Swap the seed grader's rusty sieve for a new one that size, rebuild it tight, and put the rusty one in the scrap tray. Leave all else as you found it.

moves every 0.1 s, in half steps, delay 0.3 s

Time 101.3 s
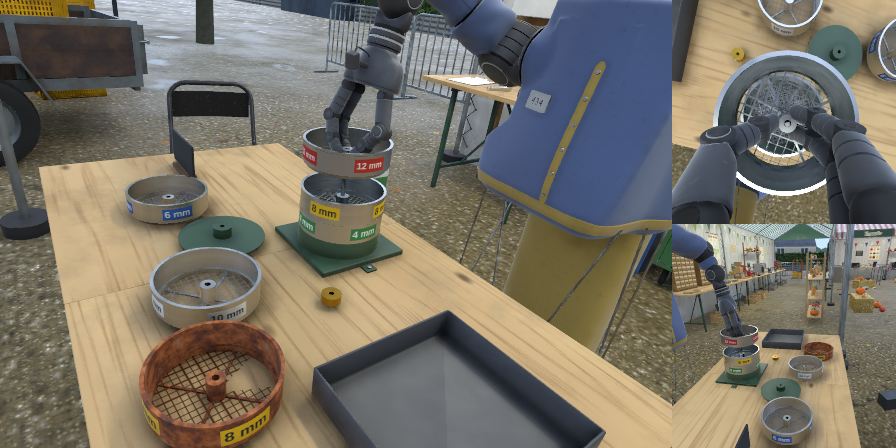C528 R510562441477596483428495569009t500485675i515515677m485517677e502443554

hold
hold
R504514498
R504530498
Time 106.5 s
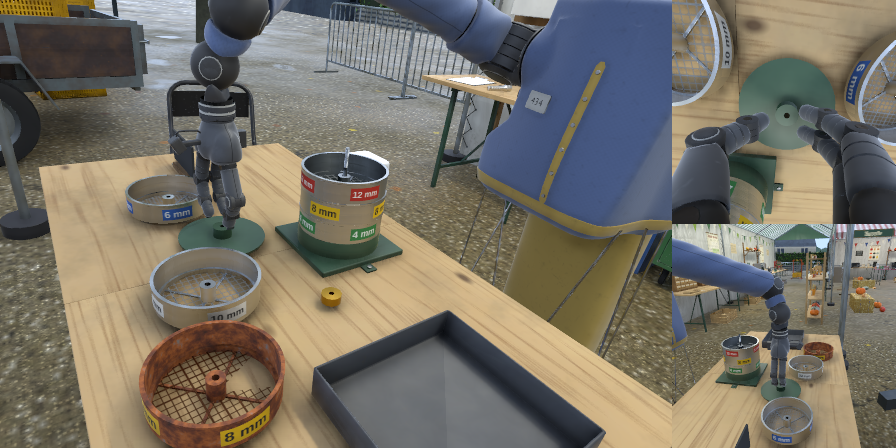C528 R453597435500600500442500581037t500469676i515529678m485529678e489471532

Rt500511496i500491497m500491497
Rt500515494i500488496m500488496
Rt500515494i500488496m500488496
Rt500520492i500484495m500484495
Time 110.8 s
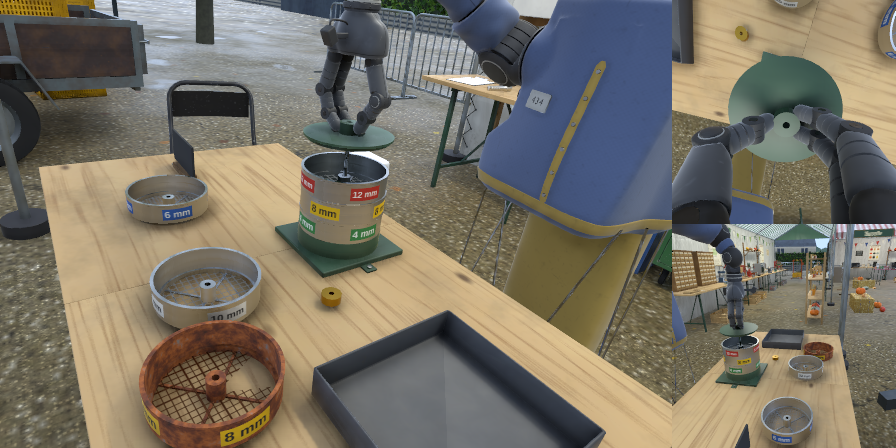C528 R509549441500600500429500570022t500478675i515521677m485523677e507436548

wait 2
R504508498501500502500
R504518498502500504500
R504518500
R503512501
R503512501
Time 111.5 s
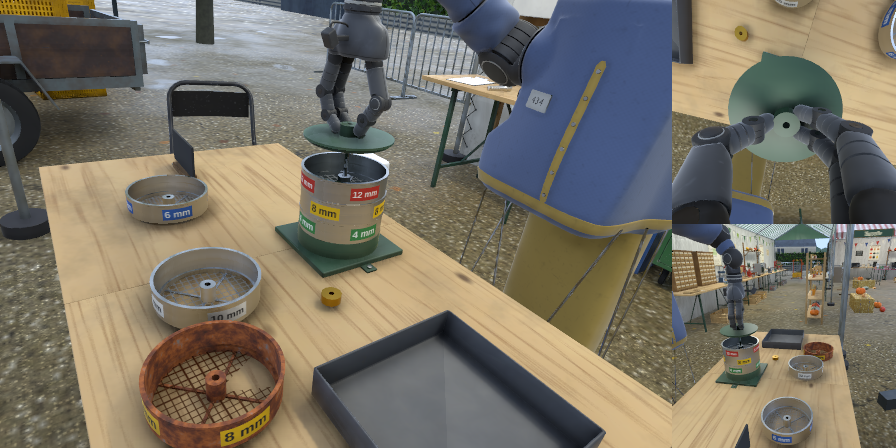C528 R510550441500600500429499570022t500478675i515521677m485523677e507436547

R504510500
R504506498
hold
hold
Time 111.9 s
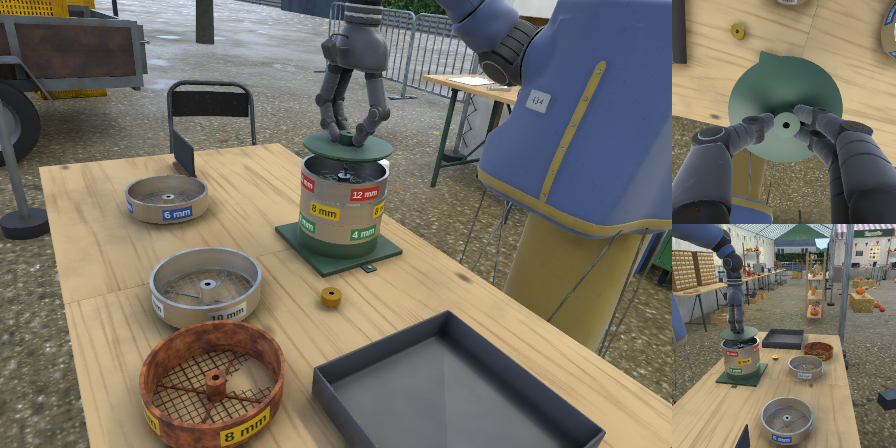C528 R510554441499600501429499570022t500478675i515521677m485523677e506438546

R503510501
R503524501
R502528499
R504524498e492512492
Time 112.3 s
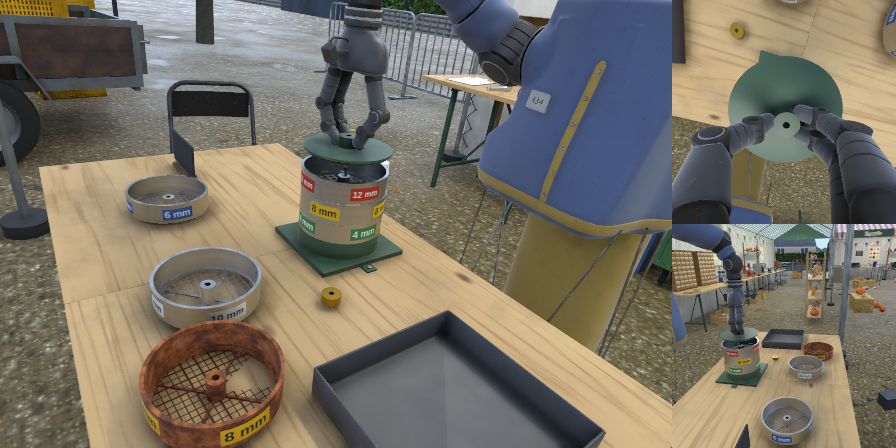C528 R510555441499600501429499570022t500478675i515521677m485523677e506438546

R504522500
R504518498
R502510499
hold
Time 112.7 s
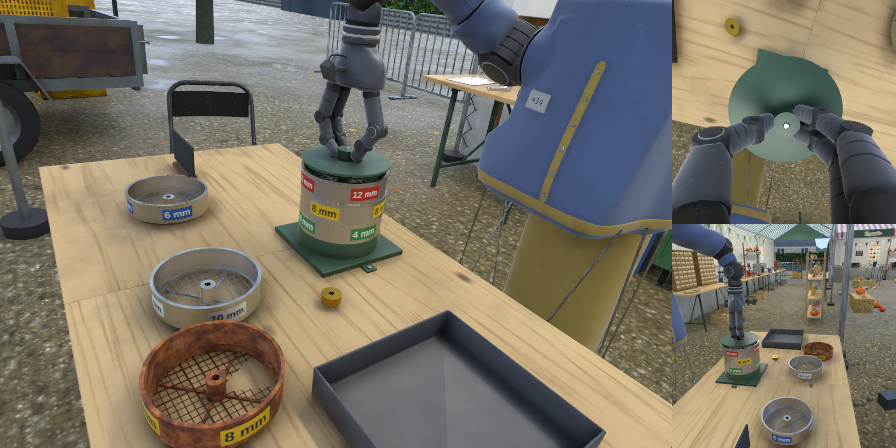C528 R510562441499600501429499570022t500478675i515521677m485523677e504441545

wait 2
R504500498t500512496i500490497m500489497
Rt500499500i500499500m500499500
Rt500499500i500501500m500501500
Rt500498500i500503500m500503500
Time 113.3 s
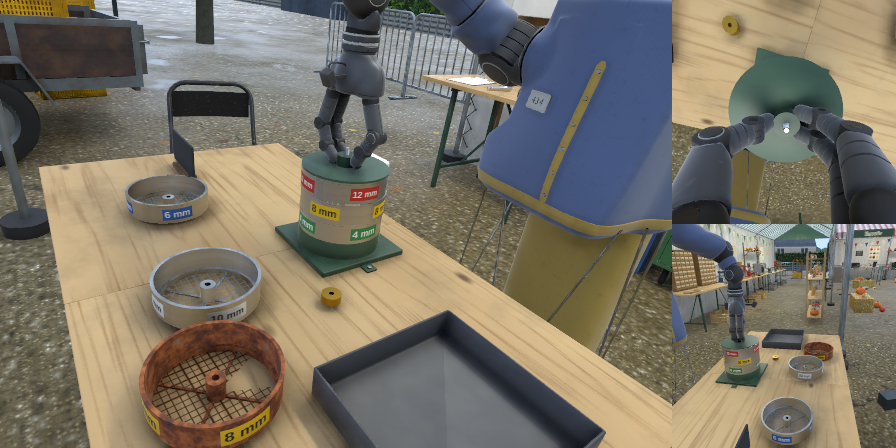C528 R510564441499600501429499570022t500478675i515521677m485523677e503442544

hold
hold
R502486499t500492500i500509500m500508500
R502462499t500489501i500512501m500510501
R503442497500498500500t500493501i500508501m500506501
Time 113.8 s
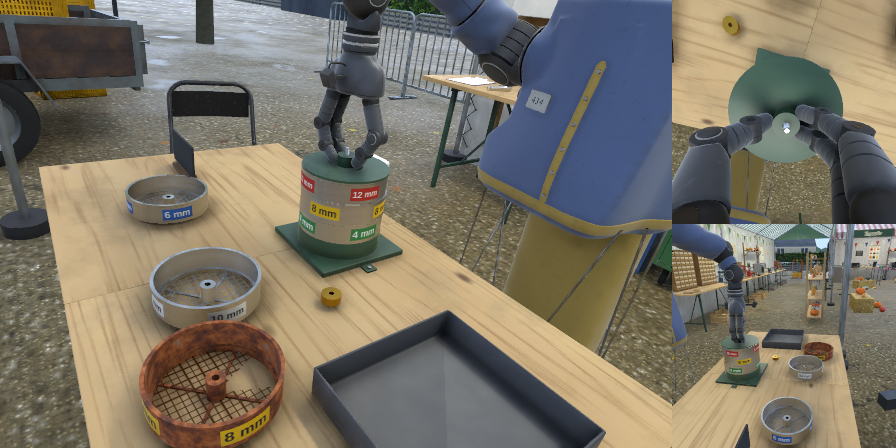C528 R510564441499600501429499570028t500475675i515524677m485525677e503443544

R502432490500496500500i500502501
R502440469500490500500
R499460437502486499500i500499500e524478444
R497486412502482499500
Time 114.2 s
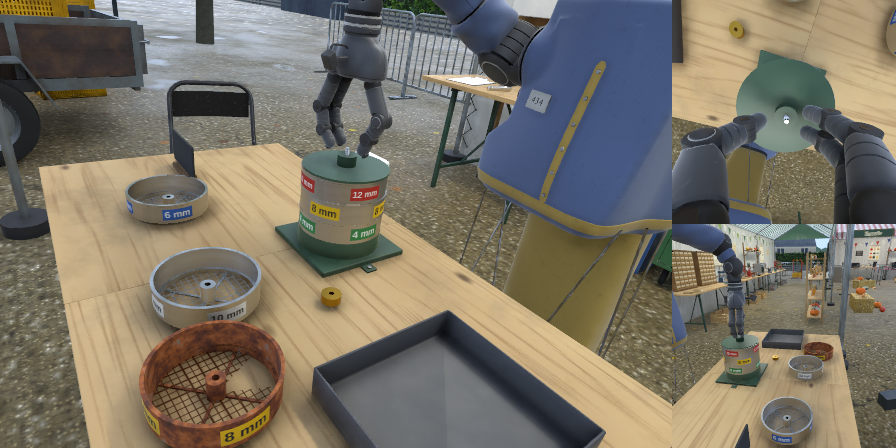C528 R510553440499600500427499569045t500466676i515534678m485533678e506438546

R497506397500478500500
R497526397498478501500
R497542403498478501500
R499556411498478501500
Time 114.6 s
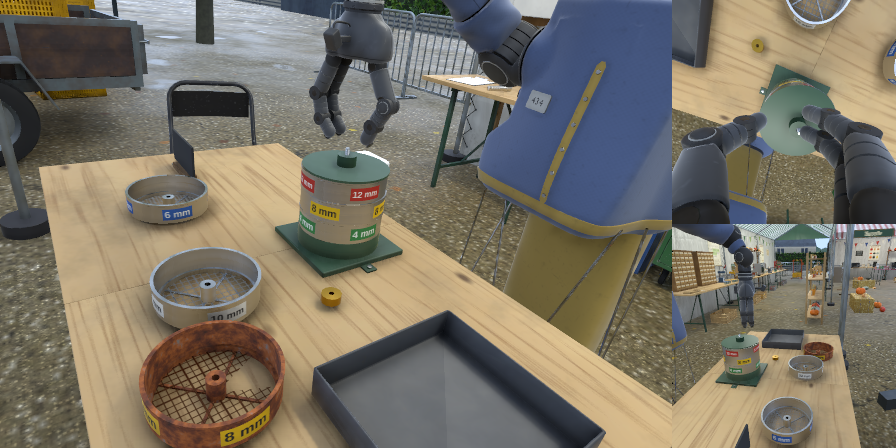C528 R509549426500600501420499560045t500466676i515533678m485533678e510435535

R499570418498478501500
R498580431498478501500e497548423
R500592444496476502500e493552433
R500596459496478502500
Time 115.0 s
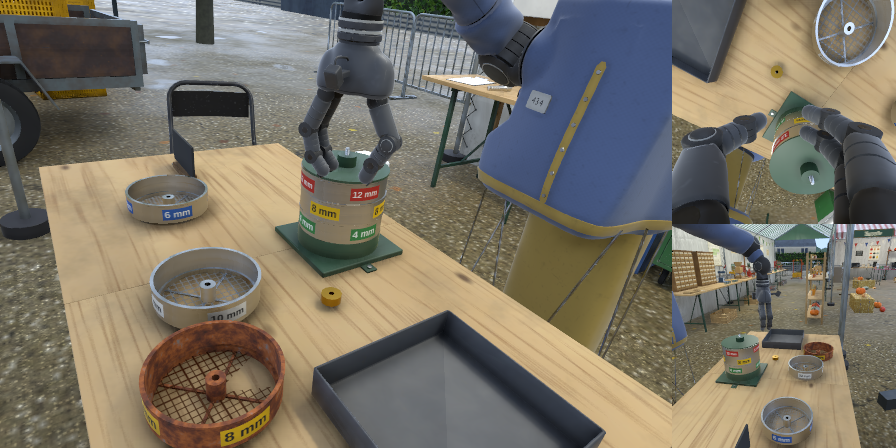C528 R508559405500600501411499546045t500466676i515533678m485533678e511440513

R501602471497478499500
R501590482497480499500
R503572492498486501500
R504544498498492501500
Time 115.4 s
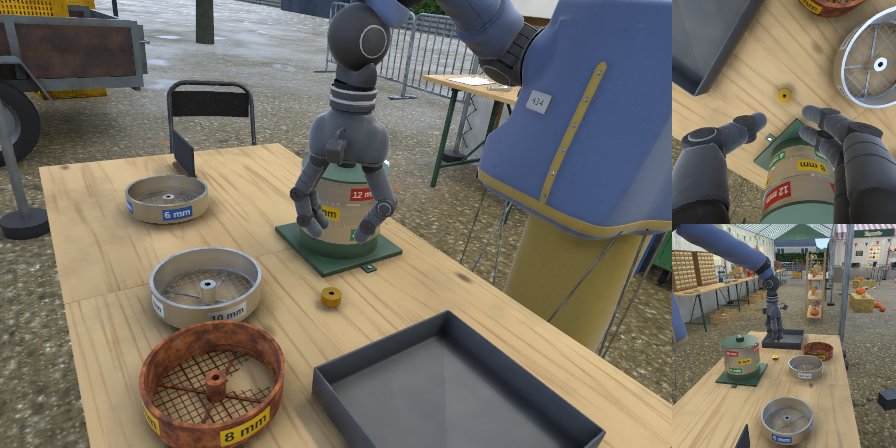C528 R507579393500600501405500530045t500466676i515533678m485533678e510451498

R504518500498496501500
R503502501
hold
hold
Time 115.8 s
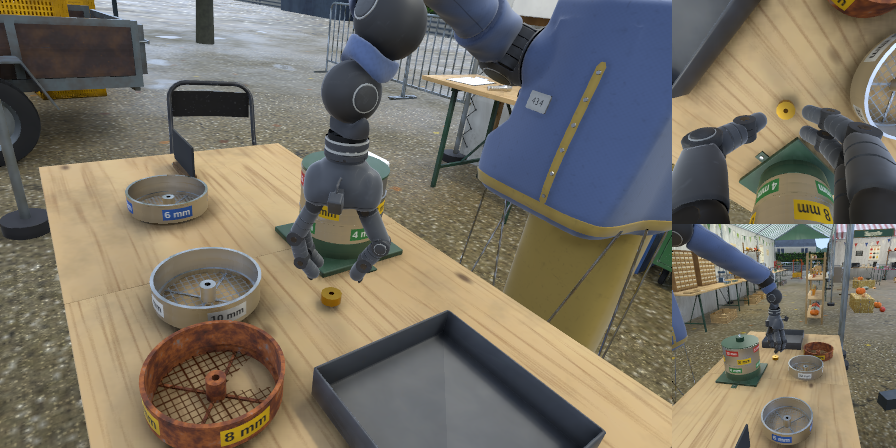C528 R507593392501600501402501521045t500466676i515533678m485533678e508459492

hold
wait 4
R501514502t500507501i500495500m500495500
R501530502t500509501
R502538499t500505500i500495500m500495500
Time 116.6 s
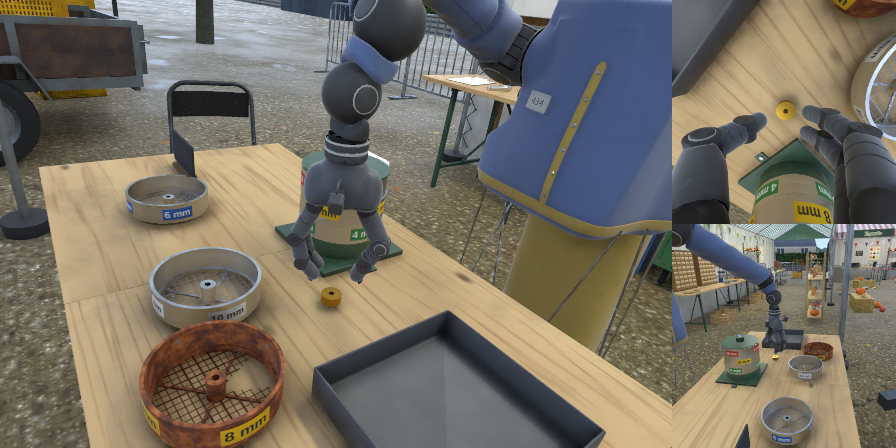C528 R507593392501600500402501521045t500466676i515533678m485533678e507460493

R502538499t500504500i500495500m500495500
R503534501t500501500i500499500m500499500
R504530500t500506498i500497499m500497499
R504514498t500501500i500497500m500497500
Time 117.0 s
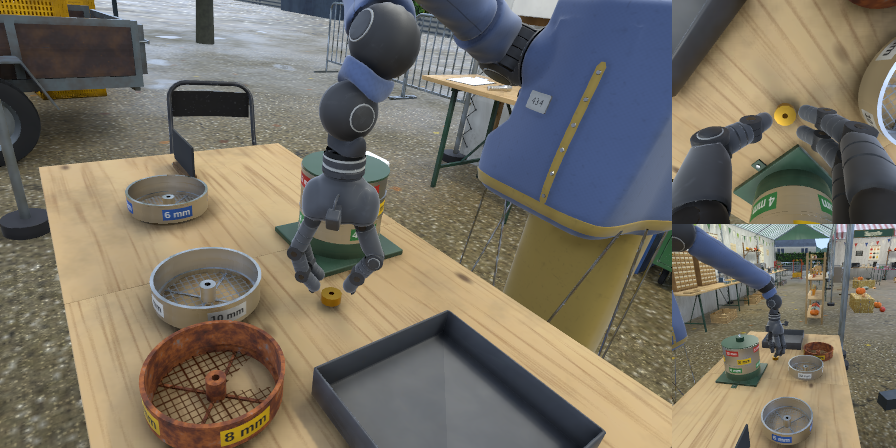C528 R507600392501600500402501521033t500473677i515528678m485528678e506463491

R502504499t500504498i500497499m500496499
R502498499t500508498i500494499m500494499
Rt500516494i500489496m500489496
Rt500524490i500482494m500482494
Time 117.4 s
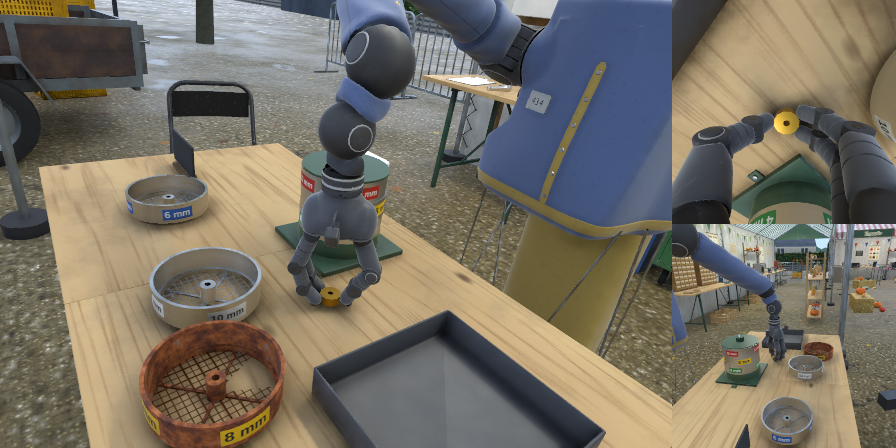C528 R507605392501600500402501521027t500476676i515525678m485525678e505467490

Rt500526488i500479492m500479492
Rt500526488i500478492m500478492
hold
hold
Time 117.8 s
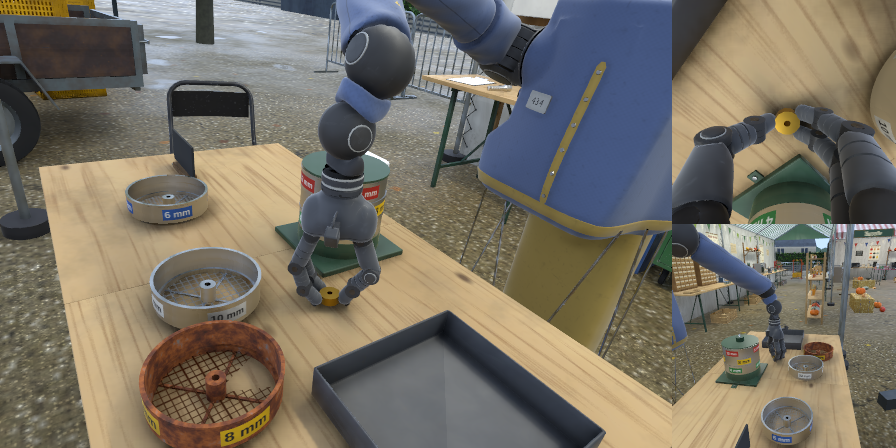C528 R507605392501600500402501521022t500479675i515524677m485524677e505467490

R502476499
R503452501501498502500
R502422504499494503500
R503406507500492500500
R502396514500492500500
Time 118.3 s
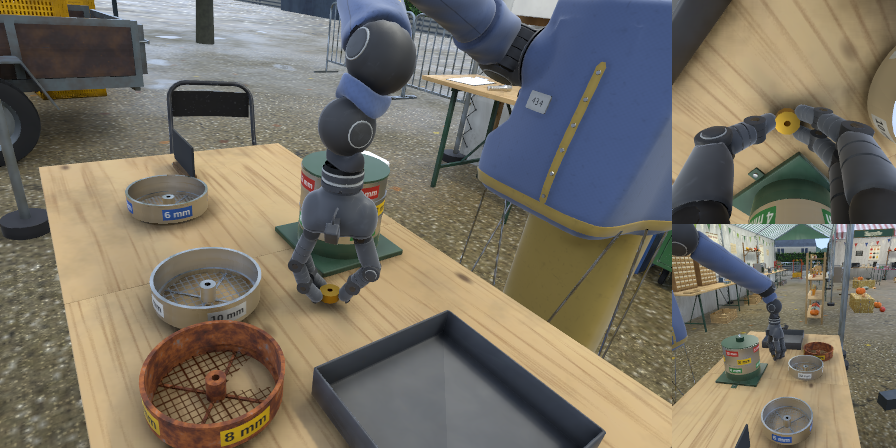C528 R507600392500600500402500520021t500479675i515523677m485523677e506464491

R502396521500490500500e523436534
R504400529502490499500e523436538
R505404537502492499500e520442546
R504410550502492499500e516446556
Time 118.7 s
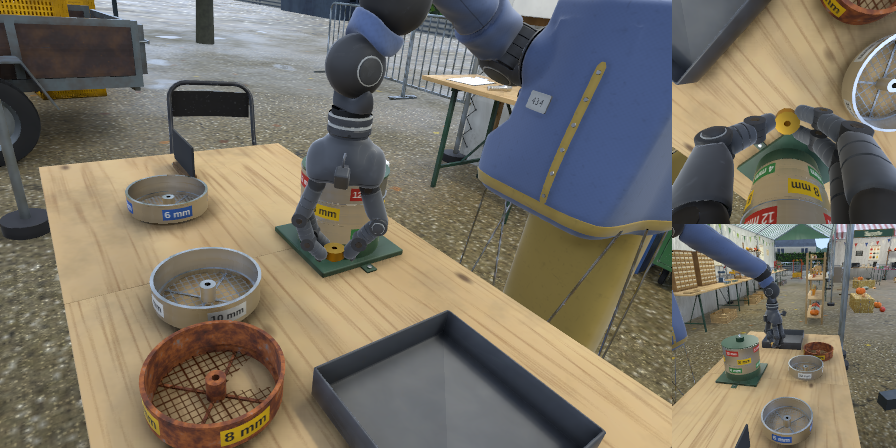C528 R507582395500600499401500515021t500479675i515523677m485523677e509454497

R505416561502490499500e513448566
R507424571500490500500e510452574
R508438579500492500500e508460579
R508450588502492499500
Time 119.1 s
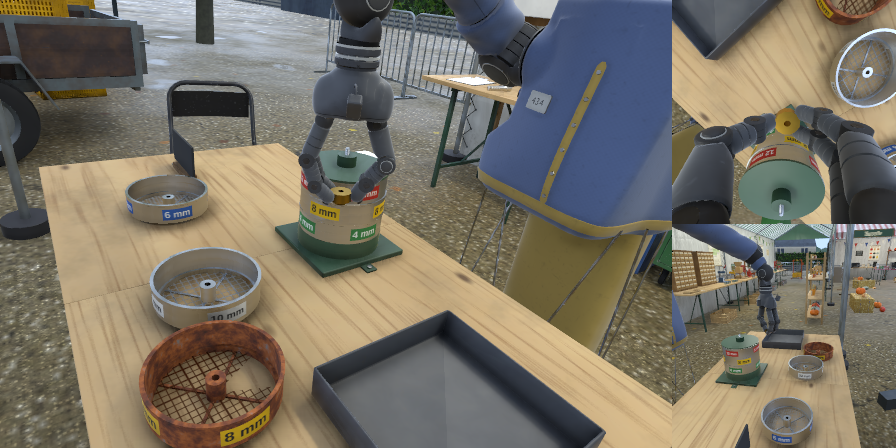C528 R507562404500600500400500508021t500479675i515523677m485523677e513440508

R508462595502490499500
R508480595502492499500
R508494590502492499500
R506508569502494499500
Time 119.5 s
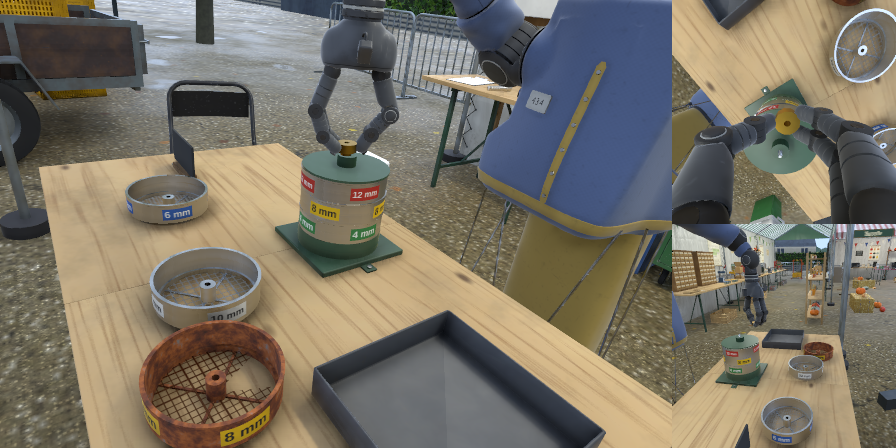C528 R509550423500600499400500501021t500479675i515523677m485523677e515430527

R506514543502496499500
R504510520
hold
hold
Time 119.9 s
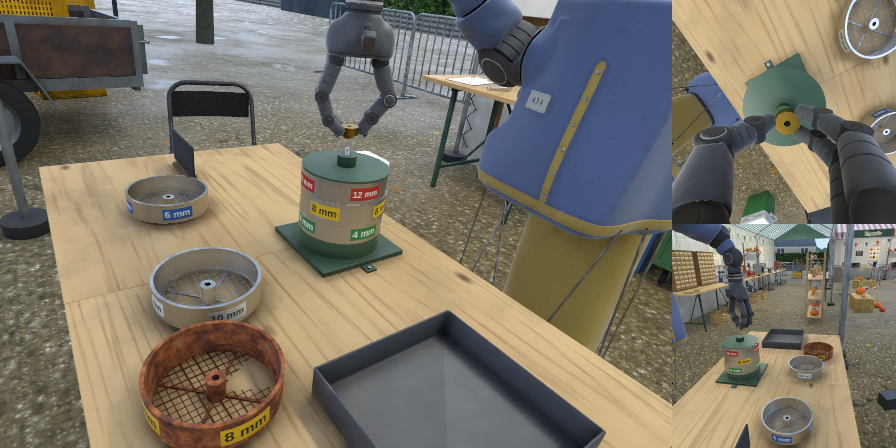C528 R510550440500600499400500495021t500479675i515523677m485523677e514428545

R504498498
hold
hold
hold
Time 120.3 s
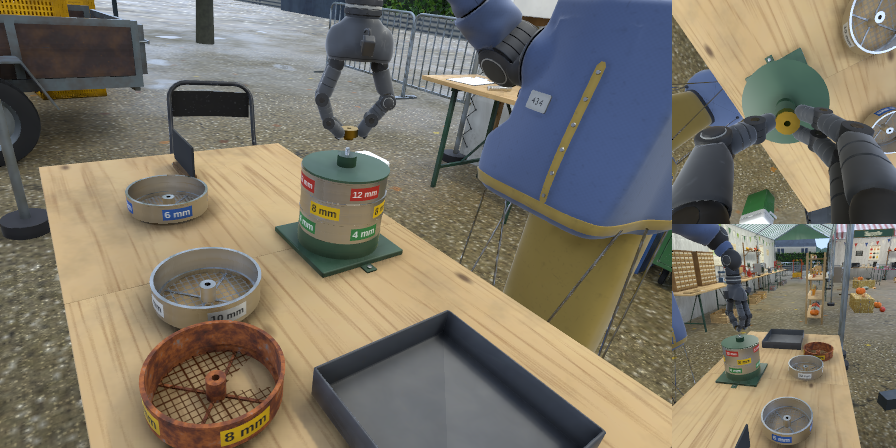C528 R510551442500600500400500495021t500479675i515523677m485523677e514429547

R503508501
R503518503
R503520501
R502516499e495506493
R504512498
R504512500
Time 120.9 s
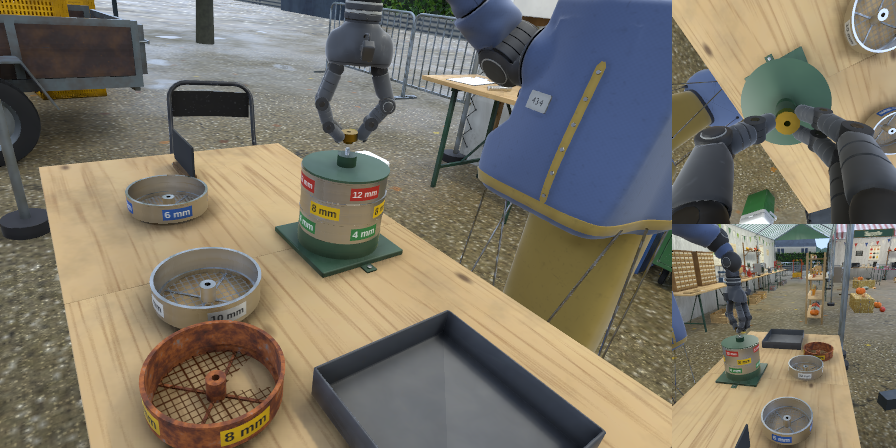C528 R510554442500600500400500495021t500479675i515523677m485523677e512430547

hold
hold
hold
R502500499502540499500
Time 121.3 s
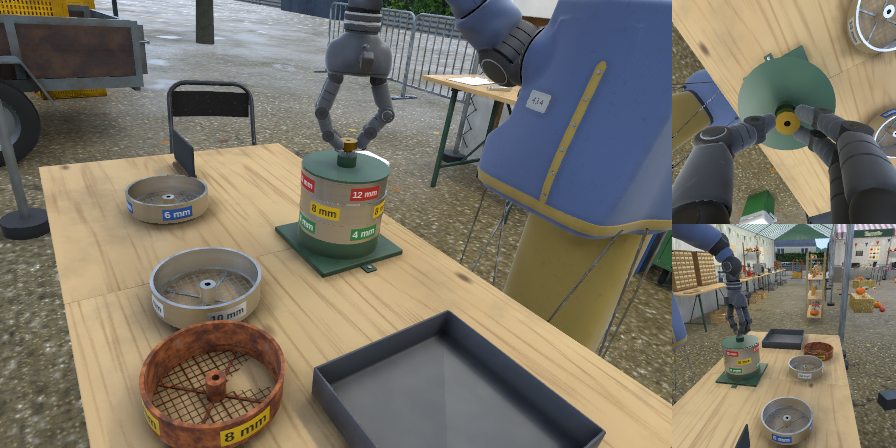C528 R510557442500600500400500495021t500479675i515523677m485523677e512431546

R501500497502582499500
R500500496502598499500e477528501
R500500496500600500500
R499500498501598502500
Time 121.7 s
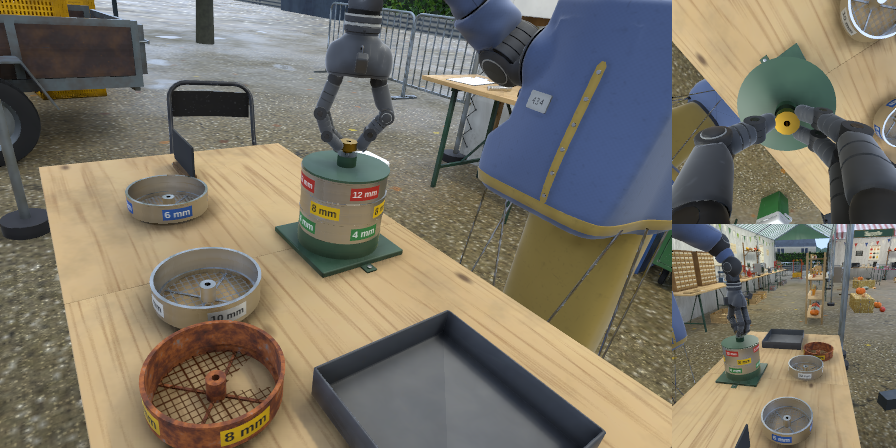C528 R510557442500600500401500515021t500479675i515523677m485523677e511432546

R499500498502600499500e480526500
R498500496502600499500
R497500499502600499500
R497500499500598500500e480526504
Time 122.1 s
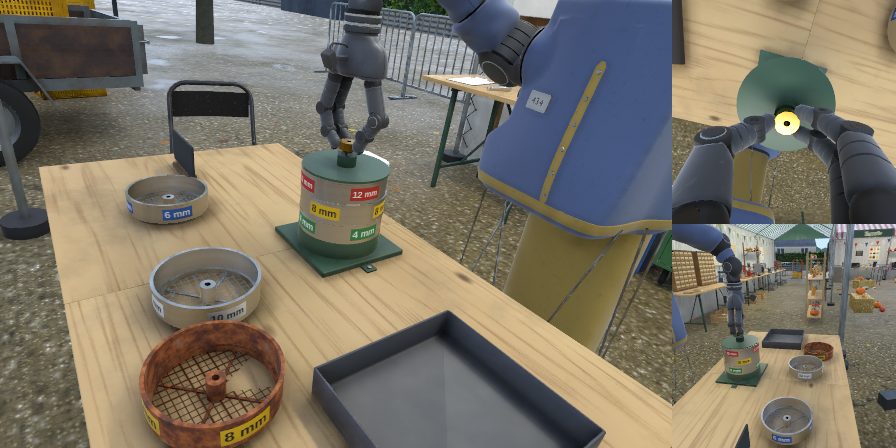C528 R510557441500600500436500577021t500479675i515523677m485523677e507437546

R497500499501598502500
R498500501503600501500
R496500502502600499500e484526503
R496500502502600499500
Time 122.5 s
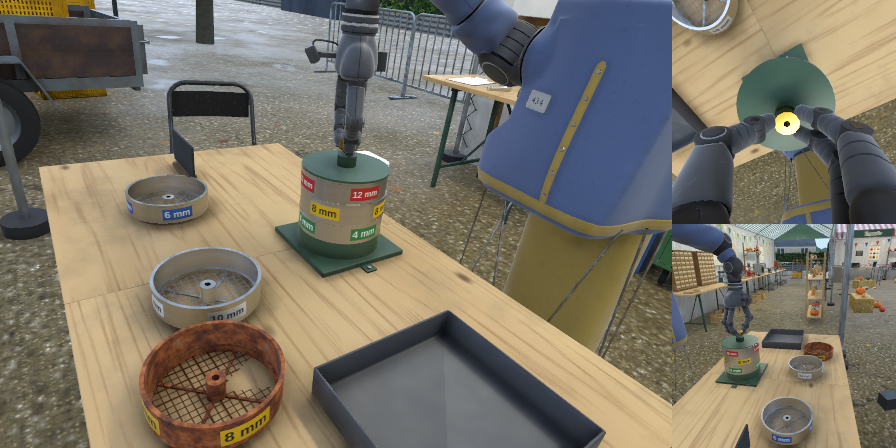C528 R509557441500600500514500599021t500479675i515523677m485523677e503442547

R499500503501598502500
R499500503501598502500e486522504
R499500503502598499500
R499500503502600499500e486522504
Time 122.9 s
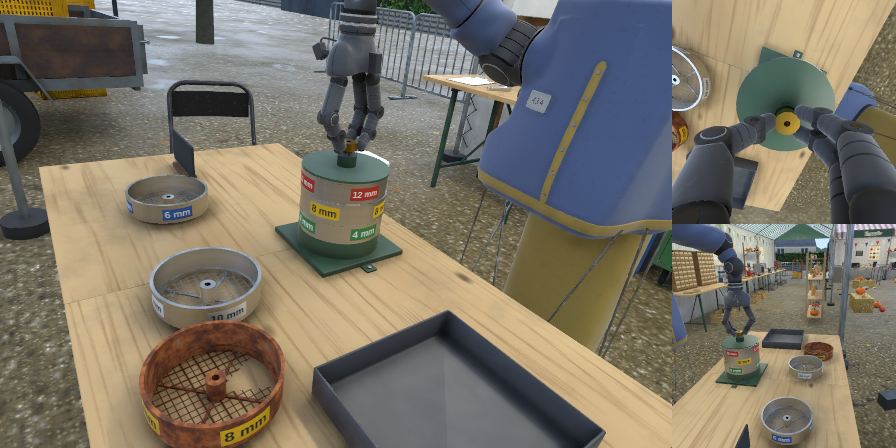C528 R509557441501600500572500570021t500479675i515523677m485523677e500446547

R500500504503600501500
R500500504503600501500
R502500504503600501500e487522506
R502500504503598501500e493510505
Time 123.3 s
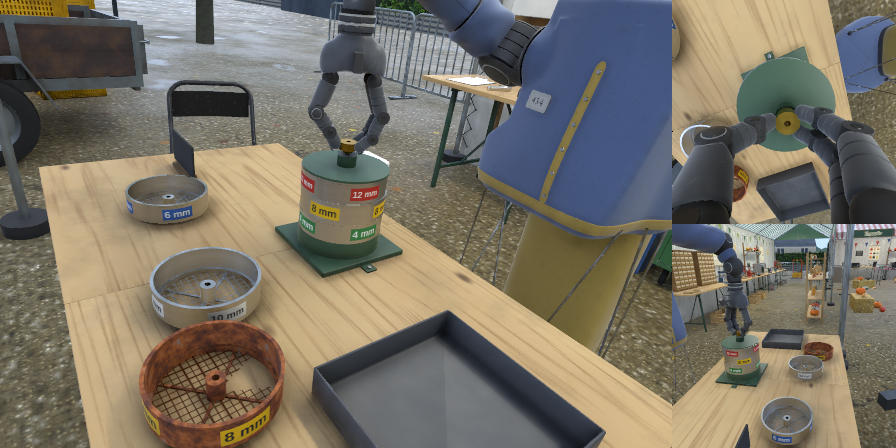C528 R508557442500600500600500504021t500479675i515523677m485523677e497450548

R503500503503596501500e508486503
R503500503503594501500e506488504
R503500503503592501500
R503500503500592500500e489518505
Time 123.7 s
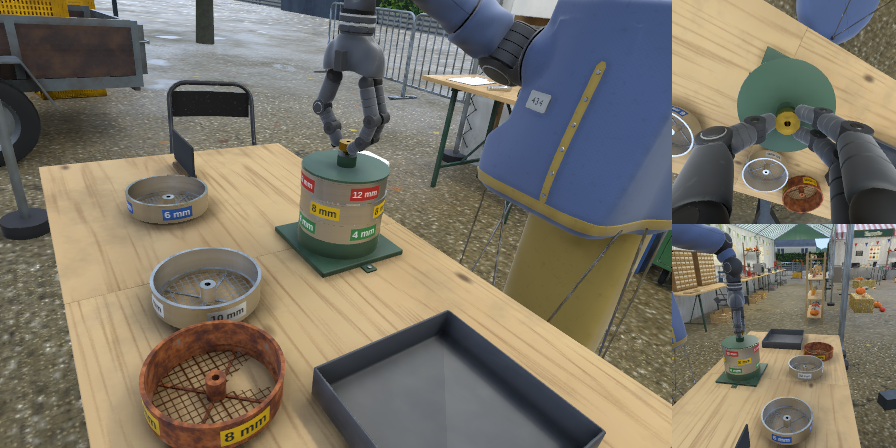C528 R509557442500600500577500436021t500479675i515523677m485523677e496453549

R503500503500594500500
R504500500503592501500e502498499
R504500500503592501500e511482495
R504500500503592501500e504494498
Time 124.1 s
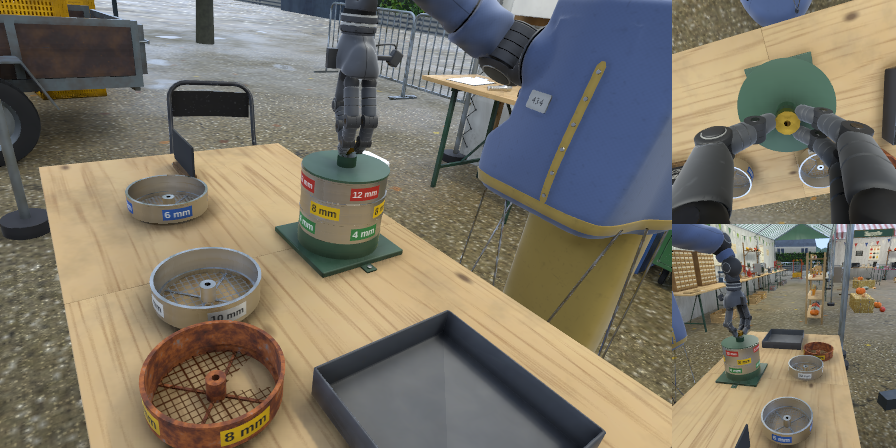C528 R509557443500600499519499402021t500479675i515523677m485523677e496453550

R504500498502592499500t500519492i500483494m500483494e496508500
R504500498502578499500t500507498i500494499m500494499e506490499
R502502499502558499500t500499500i500501500m500501500e521466498
R503500501502534499500t500498500i500502500m500502500
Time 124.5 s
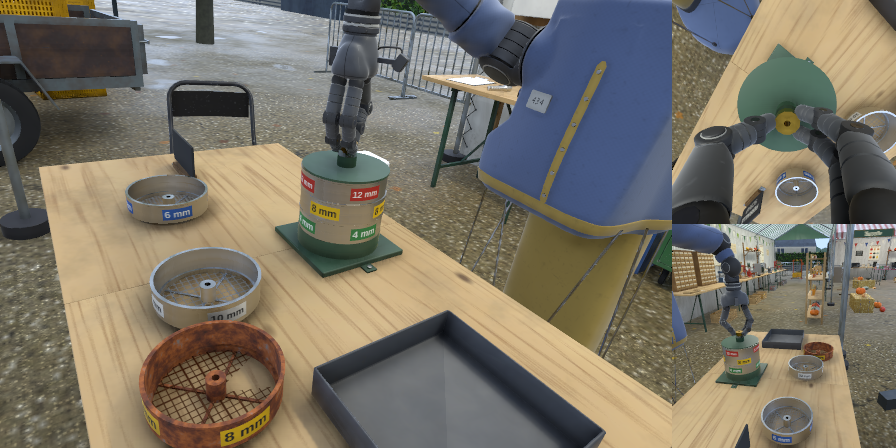C528 R510557443500600500453500412021t500479675i515523677m485523677e497451549

Rt500498500i500503500m500503500
Rt500497500i500504500m500504500
R502498499t500493500i500505500m500505500
Ri500505500m500503500
